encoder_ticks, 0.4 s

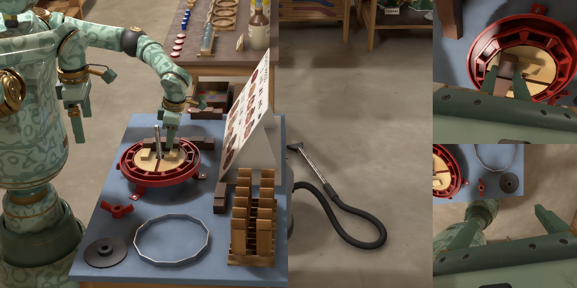R joints 24 128 2 126 164 -103 61, 303 -367 1182, 0 0 -100, 0 -100 0, 110. L joints 85 4 -88 71 -131 112 24, 477 -16 906, -17 2 -99, -11 -99 -1, 29. Torso joints 323. Base. Camera 602 -1648 1915, 1 85 -53, 100 -4 -4
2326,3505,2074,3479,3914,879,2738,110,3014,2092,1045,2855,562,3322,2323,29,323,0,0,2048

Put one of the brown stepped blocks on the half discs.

2326,3505,2074,3479,3914,879,2738,110,3012,2089,1044,2851,562,3320,2321,42,323,0,0,2048
